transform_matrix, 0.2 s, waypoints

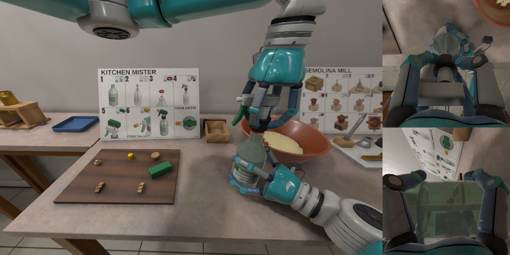R 440 29 69, 35 94 -2, -68 24 -70, 76, tips 0 -47 121, 43 0 122, 0 43 122, -43 0 121. L 433 12 206, 0 -1 -100, 93 -38 0, 28, tips 0 20 122, 21 0 122, 0 -22 122, -20 0 123. Base. Head 26 31. Camera 157 39 329, 77 37 -52, 44 -90 0
right matrix: 0.649 -0.675 0.351 0.440 -0.261 0.235 0.936 0.029 -0.715 -0.699 -0.024 0.069; gripper: 0.076; thumb: 0.000 -0.047 0.121; index: 0.043 0.000 0.122; middle: 0.000 0.043 0.122; ring: -0.043 0.000 0.121
left matrix: 0.379 0.925 0.002 0.433 0.925 -0.379 -0.007 0.012 -0.005 0.005 -1.000 0.206; gripper: 0.028; thumb: 0.000 0.020 0.122; index: 0.021 0.000 0.122; middle: 0.000 -0.022 0.122; ring: -0.020 0.000 0.123
base: 0.000 0.000 0.000
head: 0.453 0.541

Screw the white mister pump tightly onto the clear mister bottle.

right matrix: 0.649 -0.675 0.351 0.440 -0.263 0.233 0.936 0.029 -0.714 -0.700 -0.026 0.069; gripper: 0.061; thumb: 0.000 -0.008 0.109; index: -0.008 0.000 0.096; middle: 0.000 -0.007 0.097; ring: 0.008 0.000 0.097
left matrix: 0.379 0.926 0.003 0.433 0.926 -0.379 -0.007 0.011 -0.006 0.006 -1.000 0.200; gripper: 0.013; thumb: 0.000 -0.011 0.101; index: -0.021 -0.001 0.087; middle: 0.000 0.020 0.086; ring: 0.022 -0.001 0.085
head: 0.450 0.541
